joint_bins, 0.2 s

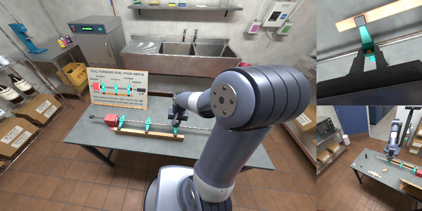R joints -17 22 107 -1 50 17, 397 103 944, 1 -1 -100, -2 100 -1, 25. Torso joints 502. Base. Head 8 48. Camera 19 165 1526, 66 9 -74, 14 -99 0

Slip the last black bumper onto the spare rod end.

128 126 127 128 131 128 57 128 128 128 128 128 128
